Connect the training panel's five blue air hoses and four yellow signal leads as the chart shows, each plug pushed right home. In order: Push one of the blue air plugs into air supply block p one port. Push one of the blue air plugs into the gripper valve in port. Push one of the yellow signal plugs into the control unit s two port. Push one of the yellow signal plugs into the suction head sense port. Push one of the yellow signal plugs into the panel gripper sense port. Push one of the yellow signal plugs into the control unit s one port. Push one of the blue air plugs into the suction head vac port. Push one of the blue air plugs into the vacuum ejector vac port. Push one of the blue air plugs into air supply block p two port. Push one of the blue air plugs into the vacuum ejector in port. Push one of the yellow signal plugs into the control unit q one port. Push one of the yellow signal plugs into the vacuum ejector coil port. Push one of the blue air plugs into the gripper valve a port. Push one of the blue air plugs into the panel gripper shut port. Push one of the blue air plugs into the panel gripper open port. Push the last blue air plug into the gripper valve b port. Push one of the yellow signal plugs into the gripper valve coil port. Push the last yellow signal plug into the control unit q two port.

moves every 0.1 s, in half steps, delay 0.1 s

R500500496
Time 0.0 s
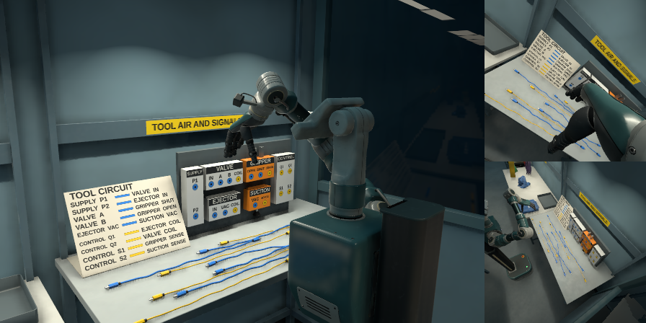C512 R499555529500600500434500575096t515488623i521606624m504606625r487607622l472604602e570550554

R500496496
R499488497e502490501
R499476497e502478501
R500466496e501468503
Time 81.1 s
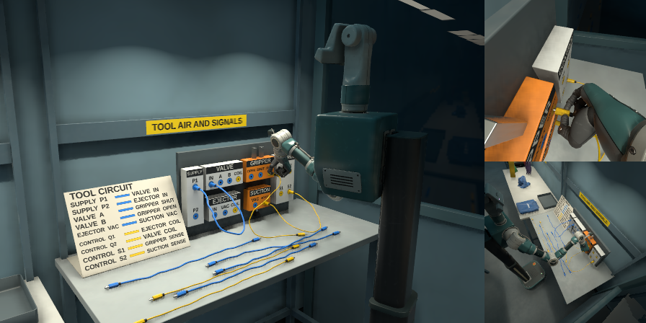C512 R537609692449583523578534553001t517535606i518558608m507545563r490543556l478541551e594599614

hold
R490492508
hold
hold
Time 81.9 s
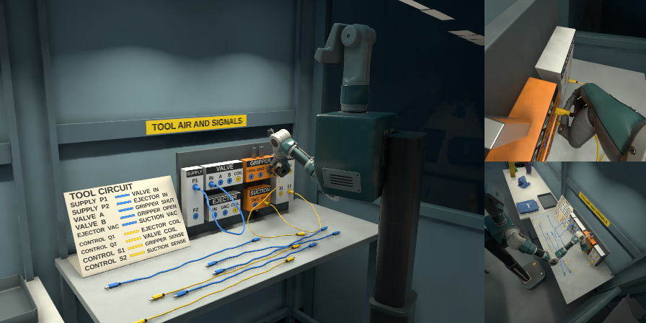C512 R536609693448582523578534553001t518535606i518558608m507545563r490543556l478541551e593599614

hold
hold
hold
hold
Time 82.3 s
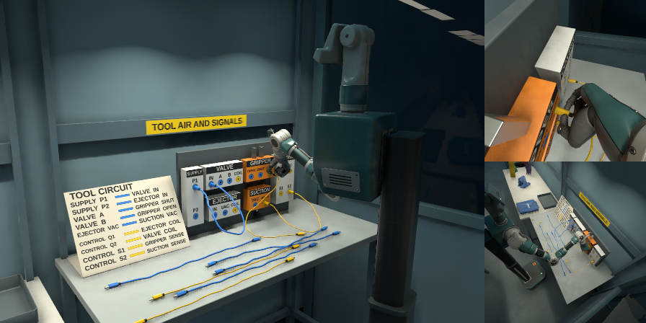C512 R536609692448582523577534553001t518535606i518557608m507545563r490543556l478541551e593599613

hold
Rt501519488
hold
hold
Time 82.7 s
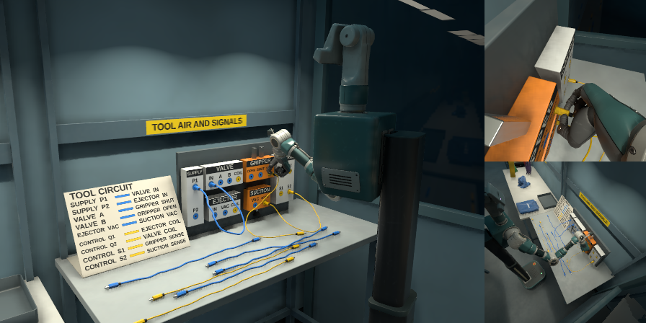C512 R536609692448582523577534553001t519535606i518557608m507545563r490543556l478541551e594599613

hold
hold
hold
hold
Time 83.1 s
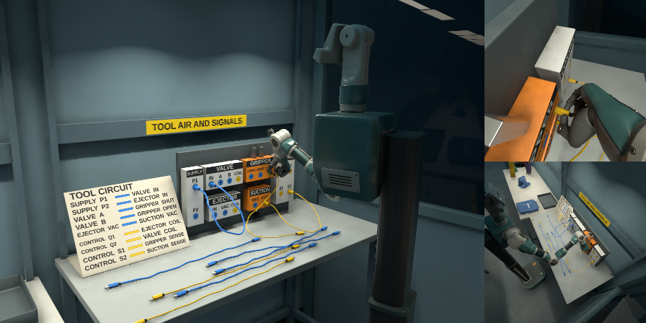C512 R536609692448582523577534553001t519535606i518557608m507545563r490543556l478541551e594599613

hold
hold
hold
hold
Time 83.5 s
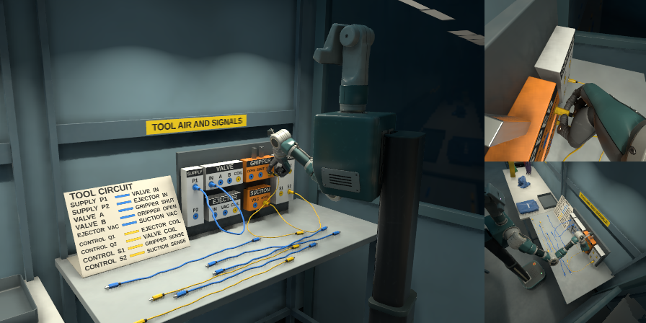C512 R536609692448582523577534553001t519535606i518557608m507545563r490543556l478541551e594599613

Rt500519488i505480486
hold
hold
R504496493t500517489i504481487
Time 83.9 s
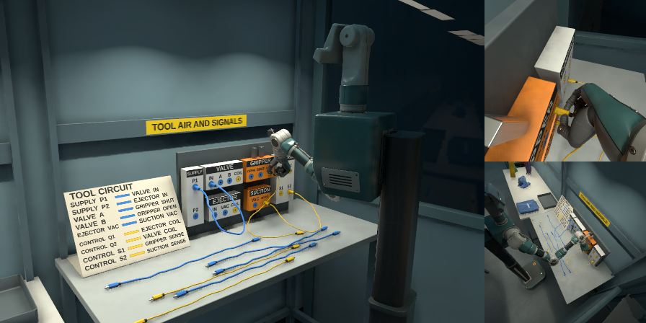C512 R536609692448582523577534553001t518535606i518557609m507545563r490543556l478541551e594599613

R503496495t500508496i502491495
Rt501500500i500500501
R503492495t500499500i499501500
R511478483t500498499i499501499
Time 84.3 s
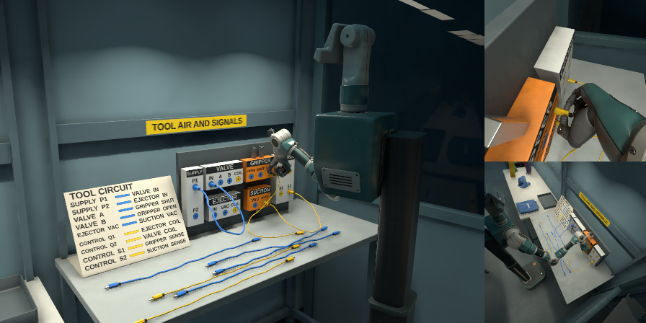C512 R536609692448582523577534553003t518534607i518559610m507545563r490543556l478541551e594599613

R522466471499496497500t500497500i500501498
R531468456499480487500t500496500i500503499e542496506
R536478449501464477500t499493500i499509499m500499505r500498504l500500503e560492506
R536490452500452474500t499495500m500498507r500499504l500499503e567490504
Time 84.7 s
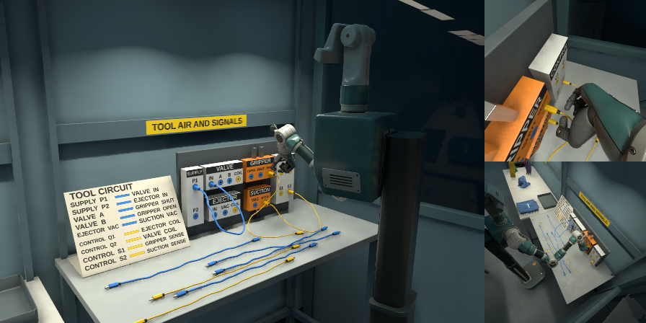C512 R541603685451585518574529561008t518530606i518562608m507545563r490543556l478541551e598599614

R531500456499444473500i499504500m500499507r500498507l501498506e568488502
R529510459500442474500i500501500m499500506r500500504
R528516458502440475500r500500503l500500503
R529526457504440476500r500500502l500500502
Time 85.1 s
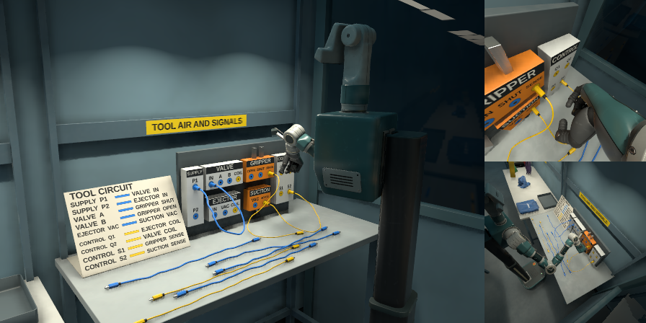C512 R549605676466594502548516586014t517526606i517568608m506543572r490541563l479539557e613597614

R530536455505442474500m500500501r500500502
R531554449507444471500
R536572442508446469500r500499501l500500501
R539592434509454465500r500499501e575486466
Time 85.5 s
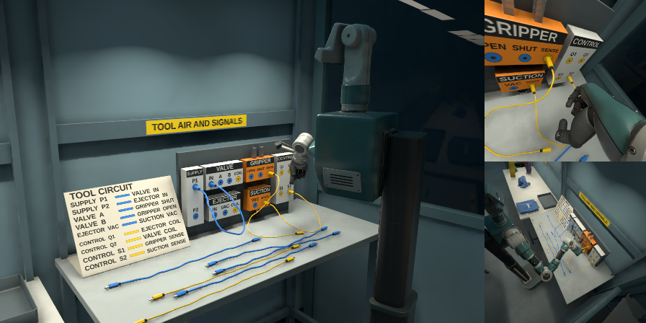C512 R556615666487599496509505599015t517526606i517568608m506543574r490541565l479539559e629595610

R539602430510464459500e556488473
R532604437508472452500
R521602449506476447500
R509596465503474452500
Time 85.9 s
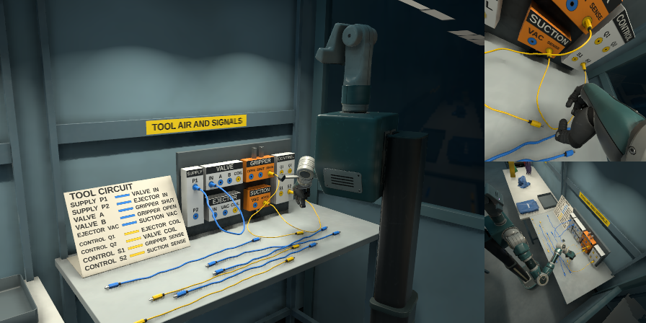C512 R565637653520598502484501599015t517526606i517568608m506543574r490540566l478539560e640593604

R502588475501474462500
R499572483500482478500
R502554487500492493500
R501530491
